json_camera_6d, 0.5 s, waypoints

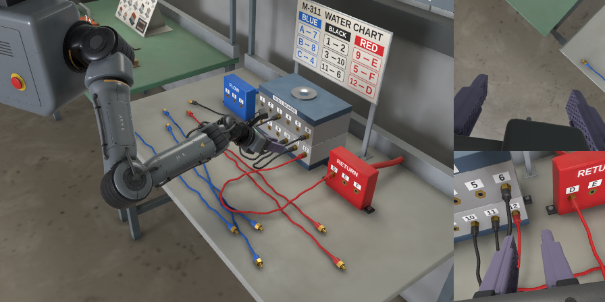R 153 -18 1401, 75 20 63, 46 52 -71, 29. L -651 -681 1698, 1 80 59, 90 26 -36, 94. Base. Camera 1771, -1 -80 -59
{"right": {"position": [0.153, -0.018, 1.401], "rotation": [0.478, -0.827, -0.297, 0.465, 0.525, -0.713], "gripper": 0.029}, "left": {"position": [-0.651, -0.681, 1.698], "rotation": [0.443, -0.536, 0.719, 0.897, 0.256, -0.362], "gripper": 0.094}, "base": [0.000, 0.000, 0.000]}

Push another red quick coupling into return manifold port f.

{"right": {"position": [0.208, 0.004, 1.308], "rotation": [0.603, -0.550, -0.578, -0.218, 0.583, -0.783], "gripper": 0.052}, "left": {"position": [-0.651, -0.682, 1.699], "rotation": [0.443, -0.537, 0.718, 0.897, 0.256, -0.361], "gripper": 0.094}, "base": [0.000, 0.000, 0.000]}
